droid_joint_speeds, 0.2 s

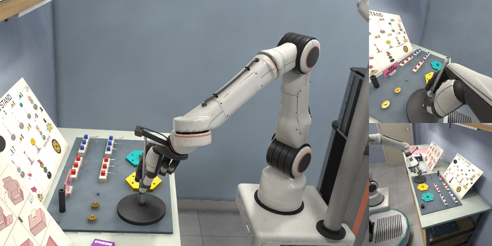R joints -37 6 111 -70 95 119, 532 143 106, 33 -1 -94, 1 -100 2, 29, tips 21 42 177, 34 92 178, 9 92 178, -14 58 89, -31 57 80. Torso joints 334. Base. Camera 543 1111 721, -11 -91 -40, -99 8 9

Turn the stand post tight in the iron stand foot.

[0.13, -0.66, 0.72, 0.10, -1.29, -0.51, 0.79, 0.000, 0.000, 0.000, 0.000, 0.000, 0.000, 0.000, 0.000, 0.000, 0.001, 0.000, 0.011, -0.004, 0.000, 0.008, 0.000, 0.000, 0.000, 0.00]
